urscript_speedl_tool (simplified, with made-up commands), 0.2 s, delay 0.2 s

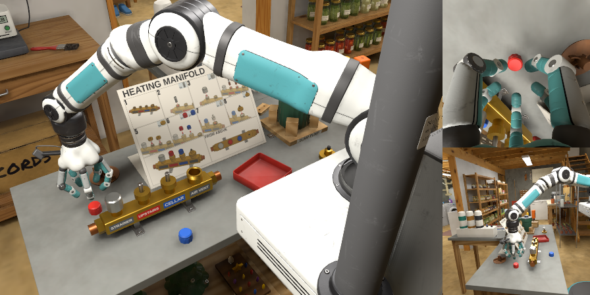R -378 694 794, 0 100 0, 77 0 64, 53, tips 0 -35 146, 33 -10 146, 20 28 146, -20 28 146, -33 -11 146. Base. Camera 783, -2 59 81, 100 4 0

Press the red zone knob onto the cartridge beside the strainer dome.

speedl(in_tool([-0.002, -0.007, 0.129, 0.00, 0.00, 0.00]), a=5)
rq_move(169)
set_thumb([0.000, 0.000, 0.000])
set_index([0.000, 0.000, 0.000])
set_middle([0.000, 0.000, 0.000])
set_ring([0.000, 0.000, 0.000])
set_little([0.000, 0.000, 0.000])
set_base([0.000, 0.000, 0.00])
